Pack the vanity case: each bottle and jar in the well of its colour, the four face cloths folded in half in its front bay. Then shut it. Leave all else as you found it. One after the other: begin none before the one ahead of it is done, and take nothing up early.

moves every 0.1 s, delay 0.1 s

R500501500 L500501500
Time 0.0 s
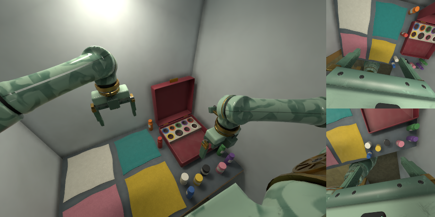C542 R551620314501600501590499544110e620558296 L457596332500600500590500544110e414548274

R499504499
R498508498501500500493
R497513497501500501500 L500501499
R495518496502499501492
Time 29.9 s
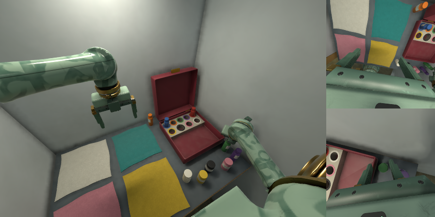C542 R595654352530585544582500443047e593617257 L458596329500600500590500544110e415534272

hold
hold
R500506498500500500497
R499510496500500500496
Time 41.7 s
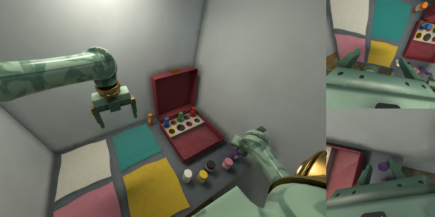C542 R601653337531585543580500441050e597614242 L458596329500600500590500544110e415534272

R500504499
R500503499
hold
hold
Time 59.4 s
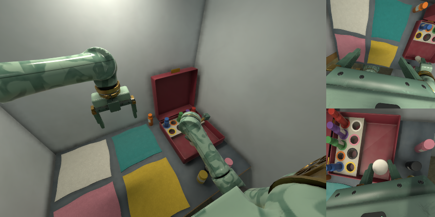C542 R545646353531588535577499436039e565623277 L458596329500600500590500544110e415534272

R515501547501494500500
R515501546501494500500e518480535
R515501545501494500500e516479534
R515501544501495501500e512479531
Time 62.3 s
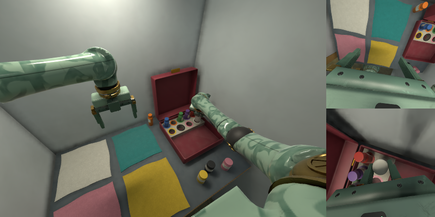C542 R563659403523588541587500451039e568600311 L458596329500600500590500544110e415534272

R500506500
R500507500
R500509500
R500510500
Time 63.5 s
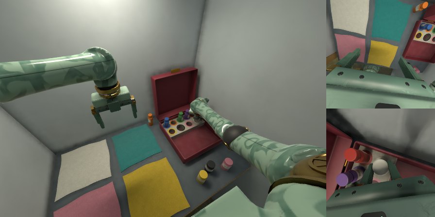C542 R563667403523588541587500451039e565600313 L458596329500600500590500544110e415534272

hold
hold
hold
hold
hold
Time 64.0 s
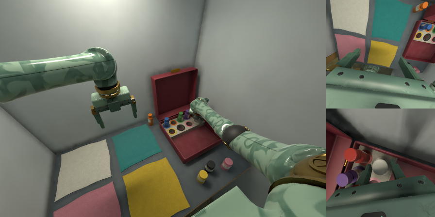C542 R563667403523588540587499451052e565599313 L458596329500600500590500544110e415534272

R499496499
R499491498
R499486497
R498482495
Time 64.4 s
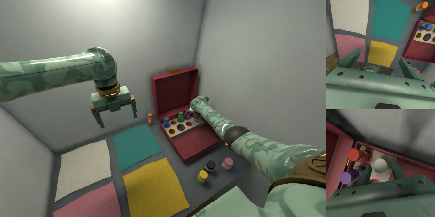C542 R563663403523588540587499451052e567601311 L458596329500600500590500544110e415534272

R498480493
R500482491e514504492
R502486488
R503491484500498500500
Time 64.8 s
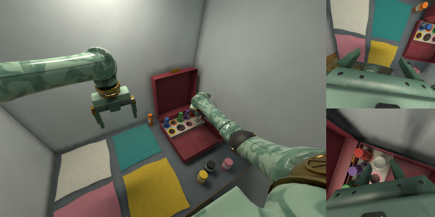C542 R562655399523588541587500451052e572603308 L458596329500600500590500544110e415534272

R505496480499495500500
R505500476498492501503
R508502468497490501500
R511502459497489501505
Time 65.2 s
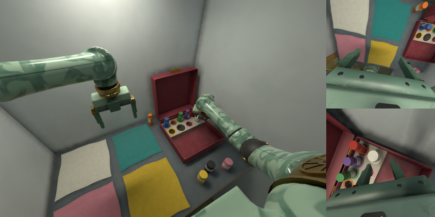C542 R565653388518589541592499461055e583607299 L458596329500600500590500544110e415534272

R513502453497488501500
R513502451497488500500
R513502450496488500500
R513503450496488501504
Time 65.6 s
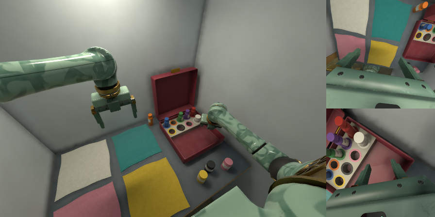C542 R570653368510591540597499478057e600606282 L458596329500600500590500544110e415534272

R513503450496488501500
R513502451496488501500
R512502453497489501500
R511502456497489500503
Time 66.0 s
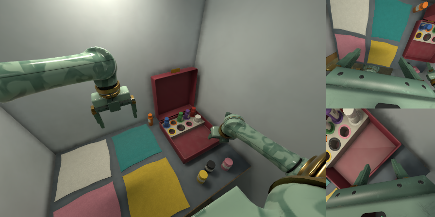C542 R575654347502593538600500495061e614598266 L458596329500600500590500544110e415534272

R509502467497489500500
R506503477497490500500
R506504480498494500500
R508505480
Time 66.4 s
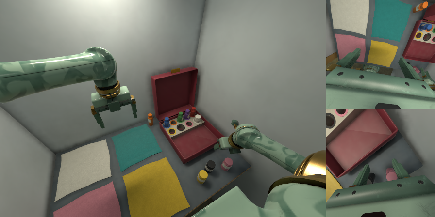C542 R578654335497594534600499509064e619592256 L458596329500600500590500544110e415534272

R509506480
R510508481
R511511484
R511513487
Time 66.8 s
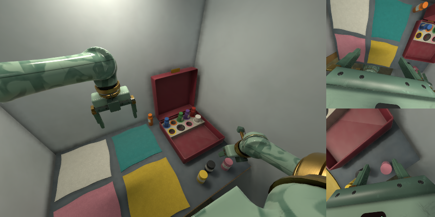C542 R583657328497594534600500509064e620591247 L458596329500600500590500544110e415534272

R508512492
R504510496
R502507498
hold
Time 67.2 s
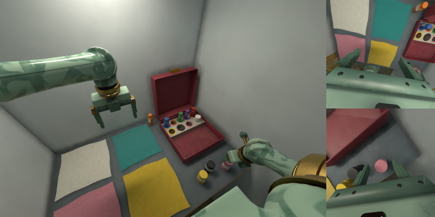C542 R585661325497594534600500509064e620591244 L458596329500600500590500544110e415534272

R500502499
hold
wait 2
R499505501500500500496
R498510501500500500495
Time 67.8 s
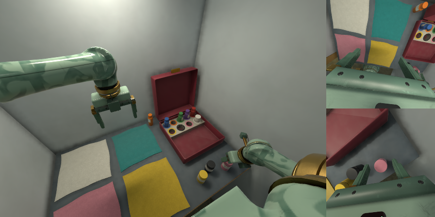C542 R585662325497594534600499509064e619592245 L458596329500600500590500544110e415534272

R499513500
R500513500
R499512500
R500511500
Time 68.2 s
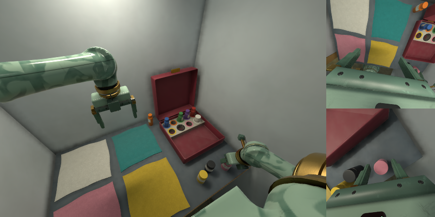C542 R585667325497594534600499509059e617594245 L458596329500600500590500544110e415534272

hold
hold
hold
R500501499500500500495
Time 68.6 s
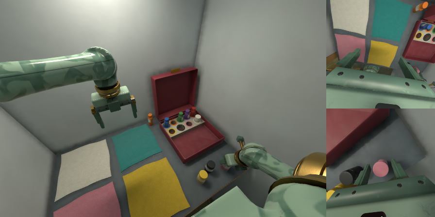C542 R585669325497594534600499509059e617595245 L458596329500600500590500544110e415534272

hold
R500501500500499500495
hold
R500501500500500500495
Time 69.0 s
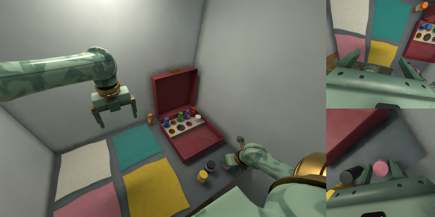C542 R585669325497594534599499510049e617595245 L458596329500600500590500544110e415534272

hold
R500501500500500500495
hold
R500501500500500501495
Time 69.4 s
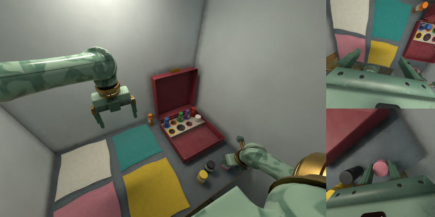C542 R585669326497594534600499510040e617595245 L458596329500600500590500544110e415534272

hold
hold
hold
R500497500
R499491500500500500505
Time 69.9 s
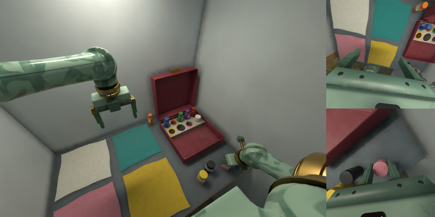C542 R585669325496594534600500510039e618594245 L458596329500600500590500544110e415534272

R499485500
R499480500
R500476501
R500475502
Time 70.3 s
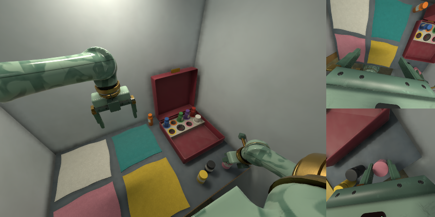C542 R584661326496594534600500510039e620590245 L458596329500600500590500544110e415534272

R499475502
R498475503
R495478508
R492482514
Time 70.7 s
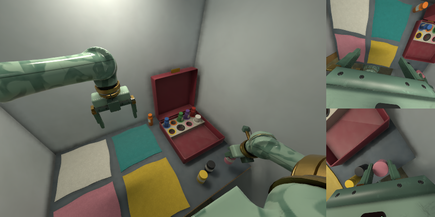C542 R584649327496594534600500510039e623585248 L458596329500600500590500544110e415534272

R488490522500498500500
R484497528500496500500
R481500535500495500500
R478501539500494500500e493499548
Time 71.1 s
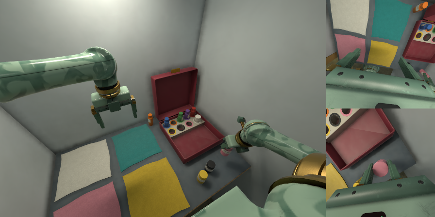C542 R578646338496594533599500513039e624584265 L458596329500600500590500544110e415534272

R476501541500494500500e488502547
R476501542501495501500e482507543
R476501543501495501500e477513537
R476501543501495501500e471519534
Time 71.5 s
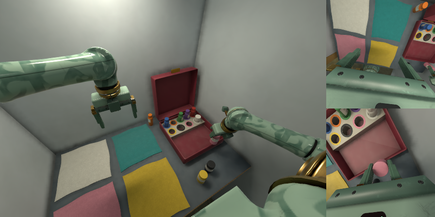C542 R568646356493594533598500521039e616588283 L458596329500600500590500544110e415534272

R475501542501495500500e467521532
R474501542501494500500e464519531
R475501540501495500500
R478501536501495500500
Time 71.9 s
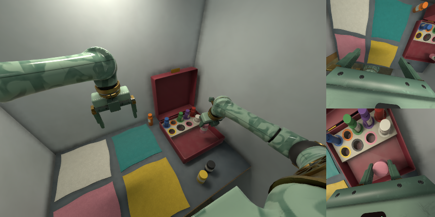C542 R558646374491594532596500528039e601595297 L458596329500600500590500544110e415534272

R482501531501495500500
R484501526501495501500
R486503521
R487506518
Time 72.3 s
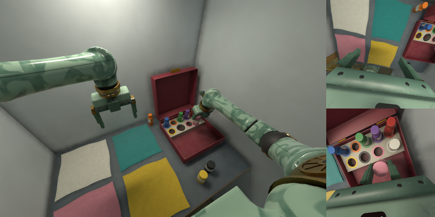C542 R551646387488594532594500535039e589597306 L458596329500600500590500544110e415534272

R489510516
R491513514
R494516510
R495516507
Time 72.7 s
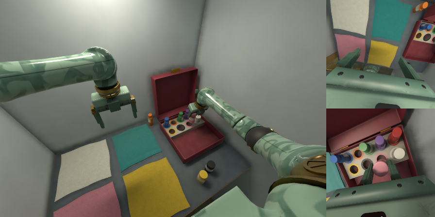C542 R547650394488594532594500535039e581597310 L458596329500600500590500544110e415534272

R497514503
R498510500
R500507499
R500504499
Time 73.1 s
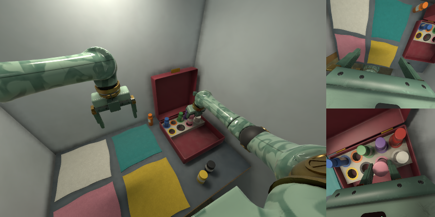C542 R546656395488594532594500535039e578598310 L458596329500600500590500544110e415534272

hold
hold
hold
hold
R499503500
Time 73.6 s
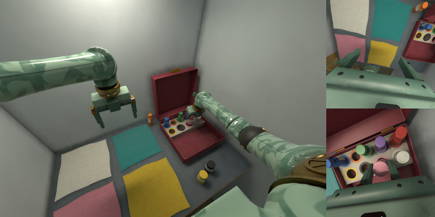C542 R546656395488594532594500535039e578598310 L458596329500600500590500544110e415534272

R498506501
R499506501
R500506501
R500506500
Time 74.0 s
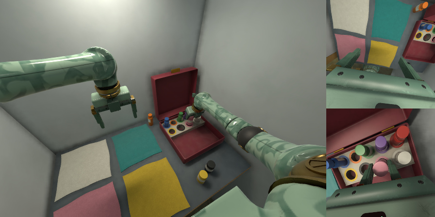C542 R546659396488594532594500535039e577598310 L458596329500600500590500544110e415534272

R500506500
R500506500
R500506500
R500507499
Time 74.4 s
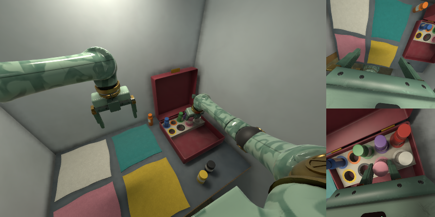C542 R546661396488594532594500535039e576599310 L458596329500600500590500544110e415534272

R500509499
R500510499
R500511500
R500511500
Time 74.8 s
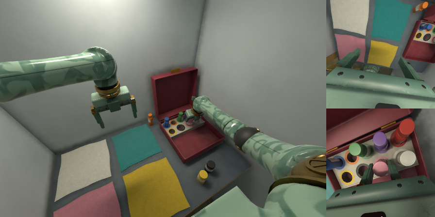C542 R546665396488594532594500535039e574599310 L458596329500600500590500544110e415534272

R500509500
R500505500
hold
R500502499
hold
